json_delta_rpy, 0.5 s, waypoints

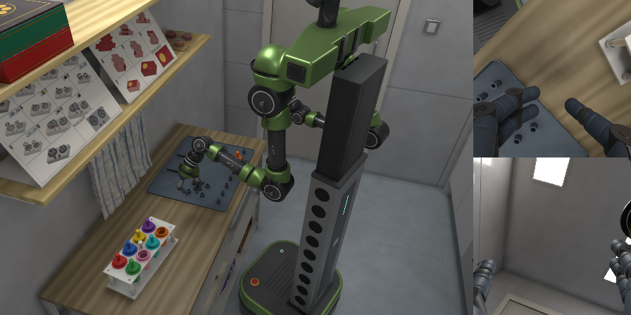R 303 -222 1352, 19 -1 98, -98 1 19, 126, tips 0 -75 146, 12 74 147, -12 74 147. L 383 328 950, -4 0 -100, 42 91 -1, 28, tips 0 23 146, 12 -22 147, -12 -22 146. Base. Camera -518 1155 2122, 48 -61 -63, -78 -63 1

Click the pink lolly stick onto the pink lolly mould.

{"right": {"position": {"x": 0.1, "y": 0.2, "z": -0.1}, "thumb": {"thumb_x": 0.0, "thumb_y": 0.1, "thumb_z": 0.0}, "index": {"index_x": 0.0, "index_y": -0.1, "index_z": 0.0}, "middle": {"middle_x": 0.0, "middle_y": -0.1, "middle_z": 0.0}}, "left": {"position": {"x": 24.2, "y": -209.2, "z": -26.1}, "rotation": {"roll": -1.1, "pitch": -1.3, "yaw": -31.7}, "thumb": {"thumb_x": 0.0, "thumb_y": 0.1, "thumb_z": 0.0}, "index": {"index_x": 0.0, "index_y": 0.3, "index_z": -0.1}, "middle": {"middle_x": 0.0, "middle_y": 0.3, "middle_z": -0.1}}, "base": {"forward": 0.0, "left": -0.1, "turn_left": 0.0}}
